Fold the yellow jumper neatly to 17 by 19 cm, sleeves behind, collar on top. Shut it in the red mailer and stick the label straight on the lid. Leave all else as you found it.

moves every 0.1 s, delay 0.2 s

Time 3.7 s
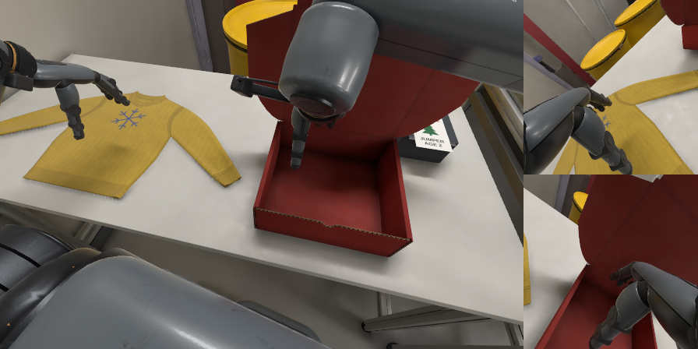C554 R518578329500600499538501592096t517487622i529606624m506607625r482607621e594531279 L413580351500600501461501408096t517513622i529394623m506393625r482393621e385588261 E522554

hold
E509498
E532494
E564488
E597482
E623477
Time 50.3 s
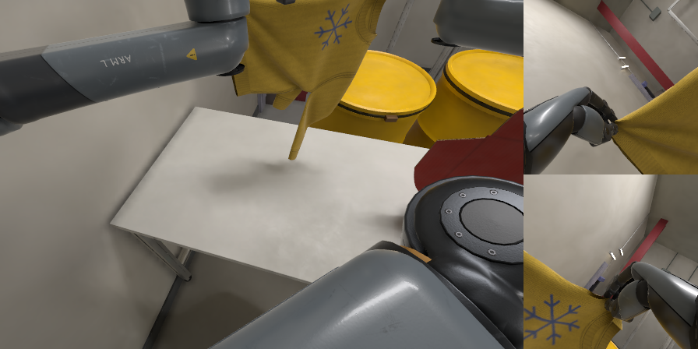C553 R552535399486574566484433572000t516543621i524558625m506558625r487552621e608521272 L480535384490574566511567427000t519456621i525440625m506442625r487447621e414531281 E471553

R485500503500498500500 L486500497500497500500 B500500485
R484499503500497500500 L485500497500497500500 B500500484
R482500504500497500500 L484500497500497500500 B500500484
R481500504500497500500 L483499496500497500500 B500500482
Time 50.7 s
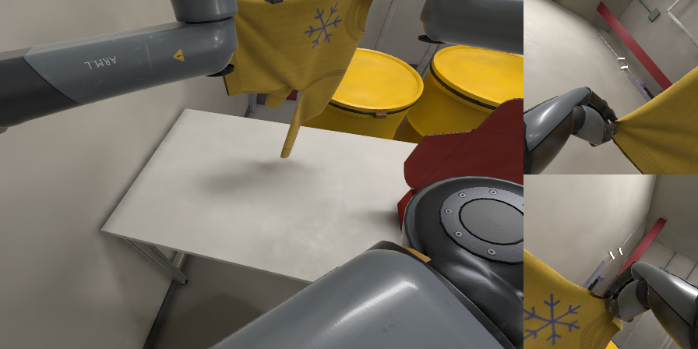C553 R545535401483574565481433572000t516543621i524558625m506558625r487552621e607521277 L474535383487574566514567427000t519456621i525440625m506442625r487447621e411532280 E471553

R480500504500497500500 L483499496500497500500e491496494 B500500482
R480499503500497500500 L482500496499497500500 B500500480
R479499503500496501500 L481500495499496500500 B500500480
R478499503500496501500 L480500494500496500500 B500500479
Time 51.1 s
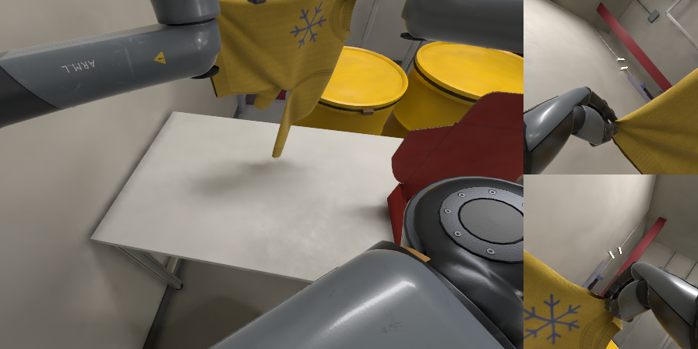C553 R537535403480574564478433571000t516543621i524558625m506558625r487552621e607521283 L467535381485574565517567428000t519456621i525440625m506442625r487447621e407532277 E471553

R476499504501496500500 L480500494500496501500 B500500479
R475500503501496500500 L478500494500496501500 B500500478
R474499503500496500500 L478499494500496500500 B500500478
R474499503500496500500 L478500493500496500500 B500500477
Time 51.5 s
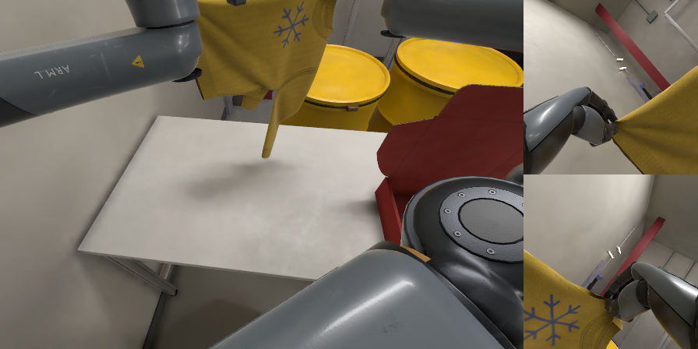C553 R526535404476574563474433569000t516543621i524558625m506558625r487552621e605522290 L458535379480574564521567429000t519456621i525440625m506442625r487447621e402533274 E471553

R473500502500496500500 L477500492500495500500e488497489 B500500477
R473499501500496500500 L477500492500495500500 B500500476
R472499501500495500500 L477499491500495500500 B500500476
R472499501500495500500 L476500490500496500500 B500500475
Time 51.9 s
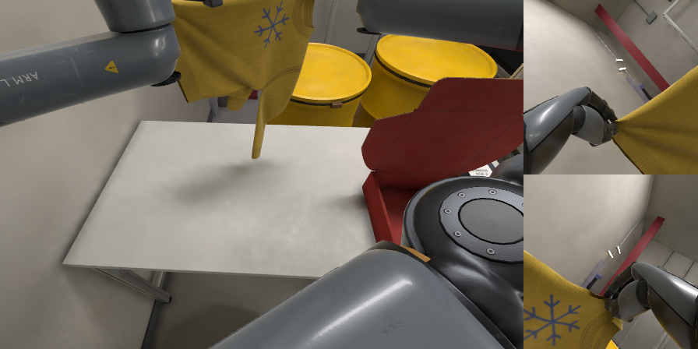C553 R515535406472574561470433568000t516543621i524558625m506558625r487552621e602524299 L448535376476574563526567431000t519456621i525440625m506442625r487447621e397532270 E471553

R471499500501496500500 L476499490500496500500 B500500475
R470500500501496500500 L476500490499495500500 B500500475
R470500499500495500500 L475499489499495500500e489498487 B500500475
R470499499500495500500 L476500488500495500500e488497485 B500500475
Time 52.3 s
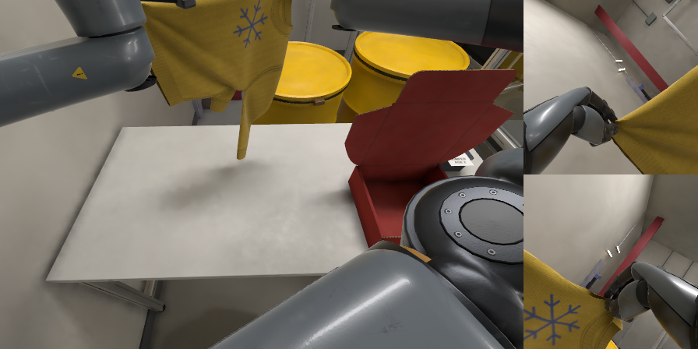C553 R502535406468574559465433565000t516543621i524558625m506558625r487552621e598526307 L438535371472574561530567432000t519456621i525440625m506442625r487447621e392533265 E471553

R470499498500495501500 L476500487500495500500 B500500475
R470499497500495501500 L476500487500495500500 B500500475
R470499497500495500500 L476499487500495500500 B500500474
R470500497500495500500 L477500487500495501500 B500500474
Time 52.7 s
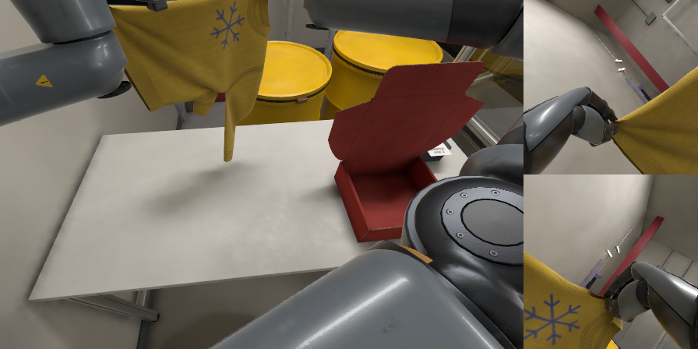C553 R489535405464574556461433563000t516543621i524558625m506558625r487552621e592528316 L427535366468574559535567435000t519456621i525440625m506442625r487447621e386533258 E471553

R470500497501496500500e483501516 L477500486500495501500 B500500475
R469499495501495500500 L477499486500495500500 B500500475
R469499494500495500500 L477499485499495500500e491497483 B500500475
R470500494500495500500 L477500484499495500500e492497483 B500500475
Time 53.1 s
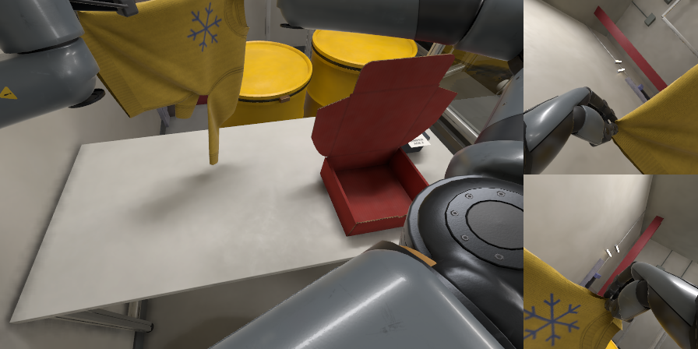C553 R475535404460574554456433559000t516543621i524558625m506558625r487552621e585529322 L417535360464574557540567438000t519456621i525440625m506442625r487447621e382534252 E471553

R471499494500495500500 L478500484500495500500e492498482 B500500476
R471499493500495501500 L478500484500495500500 B500500476
R471500493500495501500 L479500484500495500500 B500500477
R472500493500496500500 L480500484500495500500 B500500477
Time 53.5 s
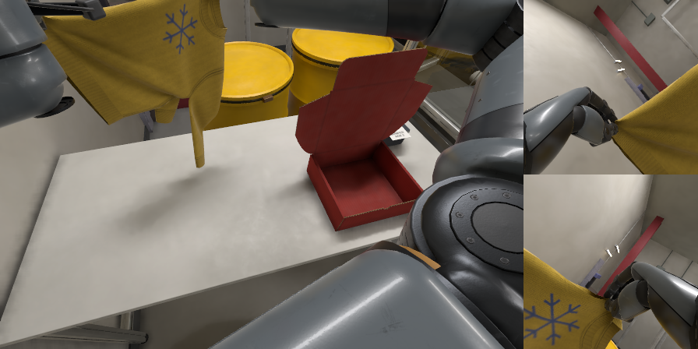C553 R462535401456574550452433556000t516543621i524558625m506558625r487552621e578530328 L407535353460574554544567440000t519456621i525440625m506442625r487447621e379533244 E471553

R473499492500496500500 L481500484500495500500 B500500477
R474499492501496500500 L481499484500495500500 B500500478
R474499491501495500500 L482499484500495500500e496496483 B500500478
R474499491500495500500 L482500484499496500500 B500500479
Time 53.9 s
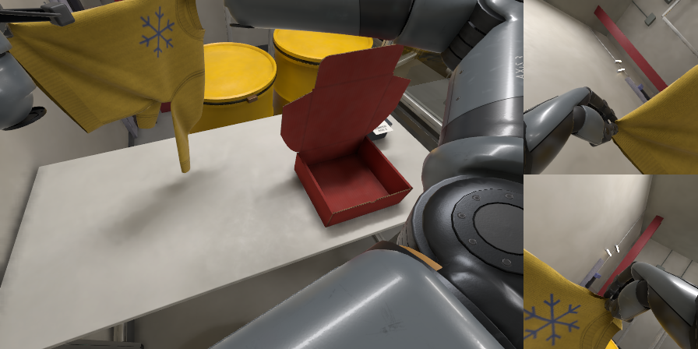C553 R450535398453574548448433553000t516543621i524558625m506558625r487552621e570531333 L398535346456574551548567444000t519456621i525440625m506442625r487447621e376533237 E471553

R475500491500496500500 L483500484499496500500 B500500480
R476500491500496501500 L483500484500496500500 B500500481
R477499491500496501500e483498505 L484499485500496500500 B500500481
R479499491500496500500 L485499485500496500500 B500500482
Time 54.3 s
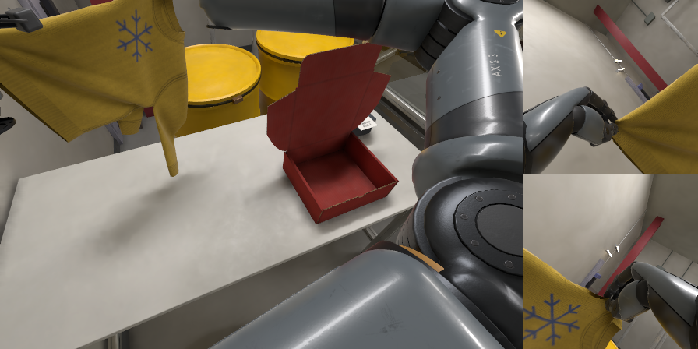C553 R439535394450574544445433549000t516543621i524558625m506558625r487552621e562532336 L390535340453574548552567447000t519456621i525440625m506442625r487447621e375532229 E471553

R480499491500497500500 L487499485500496500500 B500500483
R480500491500497500500 L488500485500496500500 B500500484
R481500491500497500500 L487500486500497500500 B500500484
R482500491500497500500 L488500487500497500500 B500500485
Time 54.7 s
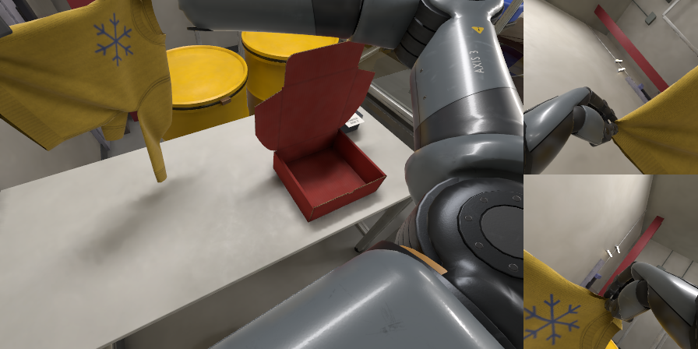C553 R430535391447574542442433547000t516543621i524558625m506558625r487552621e556532338 L384535333450574545555567450000t519456621i525440625m506442625r487447621e374532222 E471553

R483499492500497500500 L489500487500497500500 B500500487
R484499492500497500500 L490500488500497500500 B500500488
R485500492500497500500 L491500488500497500500 B500500489
R487499492500497501500 L492500489500497500500 B500500489
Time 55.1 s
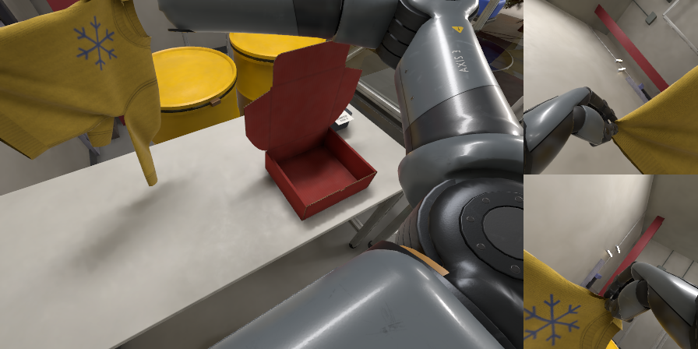C553 R422535387446574539440433544000t516543621i524558625m506558625r487552621e550532339 L379535328449574543557567452000t519456621i525440625m506442625r487447621e374531216 E471553

R488499493 L492499490 B500500490
R489500494500498500500 L493499491499498501500 B500500491
R490500495 L494499492499498501500 B500500493
R491500495501498500500 L495500492500498500500 B500500494
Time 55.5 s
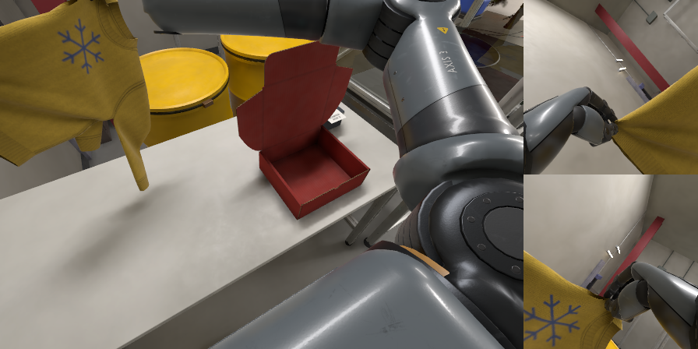C553 R417535384444574537439433542000t516543621i524558625m506558625r487552621e546533339 L376535323447574541558567454000t519456621i525440625m506442625r487447621e374531212 E471553

R492500495 L495500493 B500500495
R493500495500499500500 L495500494500499500500 B500500495
R495499497e496495499 L497499495500499500500
R496499498500499500500 L498499496500499500500e501497495 B500500498
